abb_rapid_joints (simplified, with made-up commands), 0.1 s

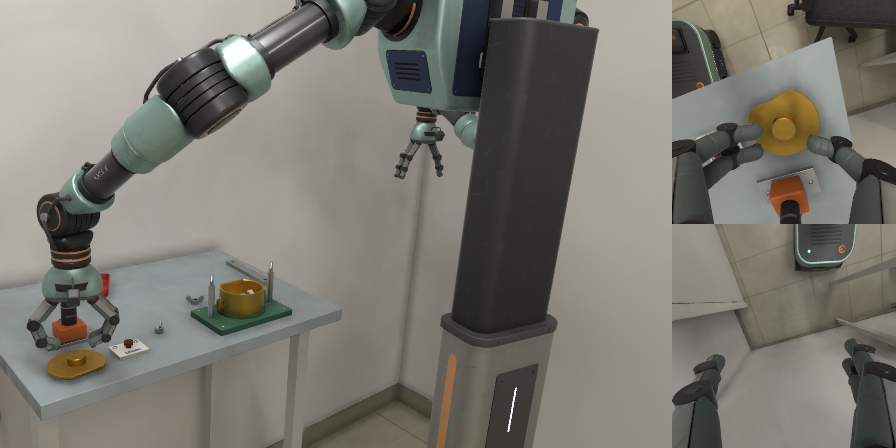R joints 27 13 88 13 -115 -91, 538 -319 1103, 0 0 -100, 0 100 0, 126, tips 0 -75 146, 12 74 147, -12 74 147. L joints -27 58 60 77 -51 -132, 207 664 891, 0 -1 -100, 16 99 -1, 42, tips 0 31 131, 12 -28 130, -12 -28 130. Torso joints 945. Base. Camera -773 777 1380, 82 -51 -26, -51 -86 8
T_ROB_R: MoveAbsJ [27.1,13.1,88.0,13.0,-115.2,-90.5], v10, fine, tool0;
T_ROB_R: g_MoveTo 126.1;
T_ROB_R: Set_thumb [0.0,-74.9,145.6];
T_ROB_R: Set_index [11.5,73.6,146.7];
T_ROB_R: Set_middle [-11.5,73.6,146.7];
T_ROB_L: MoveAbsJ [-27.5,58.3,60.5,77.0,-51.1,-132.0], v10, fine, tool0;
T_ROB_L: g_MoveTo 41.8;
T_ROB_L: Set_thumb [0.0,31.1,131.3];
T_ROB_L: Set_index [11.5,-28.0,130.0];
T_ROB_L: Set_middle [-11.5,-27.7,130.3];
Set_torso [945.0];
Set_base [0.0,0.0,0.0];

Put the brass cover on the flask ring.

T_ROB_R: MoveAbsJ [27.1,13.1,87.9,12.9,-115.2,-90.5], v10, fine, tool0;
T_ROB_L: MoveAbsJ [-22.0,54.1,54.8,73.2,-52.0,-135.3], v300, fine, tool0;
T_ROB_L: g_MoveTo 44.2;
T_ROB_L: Set_thumb [0.0,30.9,129.3];
T_ROB_L: Set_index [11.5,-30.1,130.8];
T_ROB_L: Set_middle [-11.5,-30.1,130.7];
Set_base [0.0,0.1,0.0];
